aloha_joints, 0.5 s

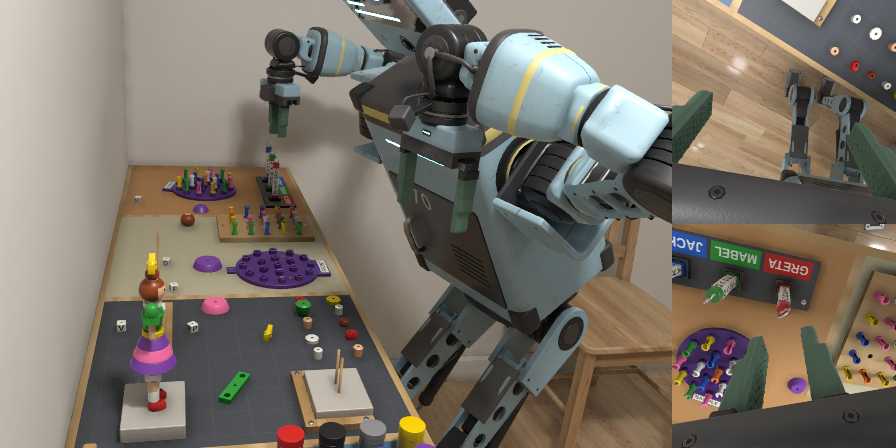R joints 111 135 -68 126 105 -99 166, 158 -571 188, 0 0 -100, -13 99 0, 28. L joints 156 60 -88 132 126 -102 76, 321 244 280, 0 0 -100, 0 -100 0, 110. Torso joints 366. Base. Camera 892 926 576, -49 -80 -35, -86 50 8
[2.719, 1.055, -1.535, 2.308, 2.199, -1.775, 1.327, 1.00, 1.940, 2.352, -1.185, 2.195, 1.826, -1.726, 2.895, 0.26, 0.366, 0.000, 0.000, 0.000]

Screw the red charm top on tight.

done
